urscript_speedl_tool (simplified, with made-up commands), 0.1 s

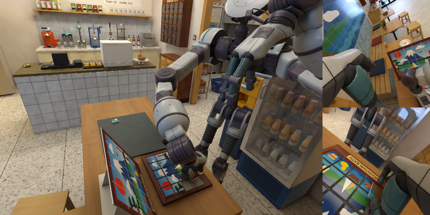R 173 627 538, -1 100 2, 83 0 55, 23, tips 24 28 134, 25 86 135, 9 56 79. L 220 161 421, 0 100 0, 75 0 66, 119, tips 22 14 152, 30 -130 154, 6 -130 154. Base. Camera 666, 2 47 88, 100 -5 0

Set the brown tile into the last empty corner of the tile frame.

right: speedl(in_tool([-0.062, 0.035, 0.023, -0.02, 0.00, 0.45]), a=5)
right: rq_move(238)
right: set_thumb([0.000, 0.000, 0.000])
right: set_index([0.000, 0.000, 0.000])
right: set_middle([0.000, 0.000, 0.000])
left: speedl(in_tool([0.000, 0.000, 0.000, 0.00, 0.00, 0.00]), a=5)
left: rq_move(0)
left: set_thumb([0.000, 0.000, 0.000])
left: set_index([0.000, 0.000, 0.000])
left: set_middle([0.000, 0.000, 0.000])
set_base([0.000, 0.000, 0.00])
